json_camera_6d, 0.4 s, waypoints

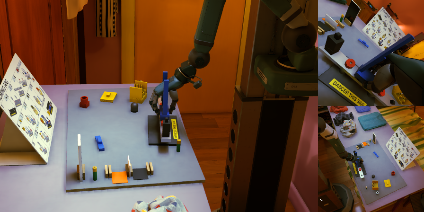R 19 17 1678, -4 87 49, -100 -2 -4, 28, tips 15 25 124, 23 67 125, 6 68 125. Base. Camera 885, 4 -89 -46
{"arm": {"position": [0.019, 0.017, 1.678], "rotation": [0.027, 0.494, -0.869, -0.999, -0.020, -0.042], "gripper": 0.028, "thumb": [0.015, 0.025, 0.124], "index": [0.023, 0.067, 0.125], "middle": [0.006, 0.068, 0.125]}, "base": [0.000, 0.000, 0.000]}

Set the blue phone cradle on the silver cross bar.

{"arm": {"position": [0.018, 0.028, 1.684], "rotation": [0.027, 0.495, -0.869, -0.999, -0.019, -0.042], "gripper": 0.013, "thumb": [0.019, 0.058, 0.112], "index": [0.021, 0.051, 0.119], "middle": [0.005, 0.053, 0.119]}, "base": [0.000, 0.000, 0.000]}
